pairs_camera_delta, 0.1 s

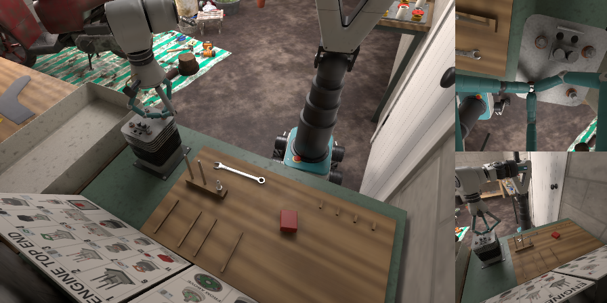R -186 -90 744, 7 62 78, -67 -55 50, 7, tips 0 -9 165, 9 6 167, -9 6 166. Base. Camera 662, -7 -62 -78

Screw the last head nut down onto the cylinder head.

position x=+1 y=+2 z=+1 rotation rx=-0.5 ry=-4.5 rz=-5.7 grip=+4 thumb thumb_x=+0 thumb_y=-3 thumb_z=+0 index index_x=+2 index_y=+2 index_z=+0 middle middle_x=-3 middle_y=+2 middle_z=+0 | base forward=+0 left=+0 turn_left=+0.0
